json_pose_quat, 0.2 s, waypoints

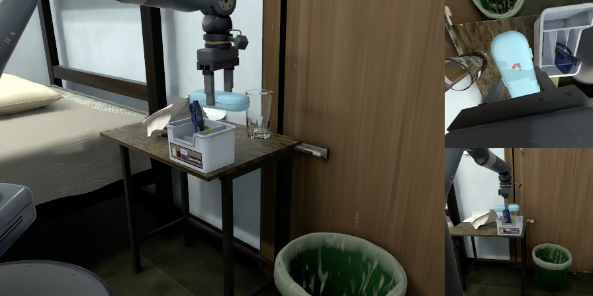R 385 -484 649, 0 0 -100, -83 56 0, 65. Camera -577 -517 857, 94 3 -33, 2 -100 -2
{"arm": {"position": [0.385, -0.484, 0.649], "rotation": [0.001, 0.472, -0.882, 0.001], "gripper": 0.065}}

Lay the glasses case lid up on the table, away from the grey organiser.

{"arm": {"position": [0.410, -0.413, 0.686], "rotation": [0.003, 0.659, -0.752, -0.001], "gripper": 0.061}}
